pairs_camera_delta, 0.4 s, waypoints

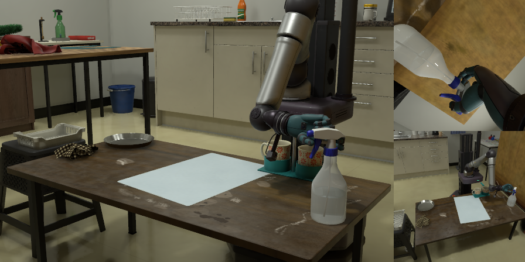R 314 30 1184, 7 22 -97, 99 6 9, 56, tips 15 10 124, 23 86 126, 6 76 126, -10 40 66, -21 39 60. Base. Camera 916, 0 -97 -22

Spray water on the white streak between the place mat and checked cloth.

position x=-6 y=-15 z=-2 grip=-19 thumb thumb_x=+1 thumb_y=+16 thumb_z=-1 index index_x=+0 index_y=-7 index_z=+0 middle middle_x=+0 middle_y=-7 middle_z=-2 ring ring_x=+0 ring_y=+0 ring_z=-5 little little_x=+1 little_y=+1 little_z=-5 | base forward=+0 left=+0 turn_left=+0.0
